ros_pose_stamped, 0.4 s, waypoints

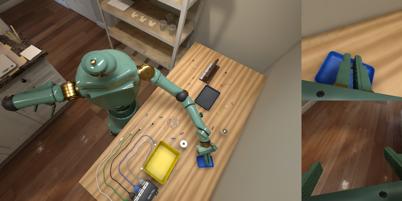R 34 -565 52, 67 -54 -51, -50 -84 23, 110. L 732 469 63, 82 -4 -57, -6 -100 -1, 7. Base. Camera 671 83 1108, -41 14 -90, 31 95 1
right_pose: {position: {x: 0.0342, y: -0.5651, z: 0.0520}, orientation: {x: 0.851, y: -0.177, z: 0.440, w: 0.226}}
right_gripper: {position: 0.1100}
left_pose: {position: {x: 0.7321, y: 0.4686, z: 0.0634}, orientation: {x: 0.885, y: -0.027, z: 0.464, w: 0.011}}
left_gripper: {position: 0.0067}
base: {forward: 0.0000, left: 0.0000, turn_left: 0.000}

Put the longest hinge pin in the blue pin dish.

right_pose: {position: {x: 0.0339, y: -0.5651, z: 0.0520}, orientation: {x: 0.851, y: -0.177, z: 0.440, w: 0.226}}
left_pose: {position: {x: 0.7432, y: 0.4679, z: 0.0360}, orientation: {x: 0.885, y: -0.027, z: 0.464, w: 0.010}}
left_gripper: {position: 0.0000}
base: {forward: 0.0000, left: -0.0001, turn_left: -0.001}
